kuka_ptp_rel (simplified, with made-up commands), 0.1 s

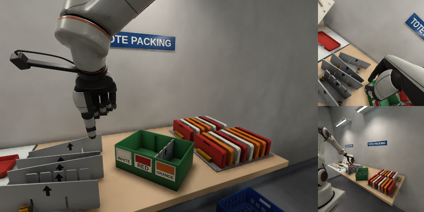R joints -30 24 97 -63 50 70, 686 243 209, 7 -4 -100, 94 -34 8, 4, tips 21 48 177, 22 85 178, 8 61 106, -14 57 94, -30 55 85. Torso joints 542. Base. Camera 220 375 395, 74 -63 -24, -64 -77 2

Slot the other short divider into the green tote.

PTP_REL {A1 -1.86, A2 3.93, A3 -5.01, A4 -0.41, A5 4.42, A6 1.27}
GRIP(3.9)
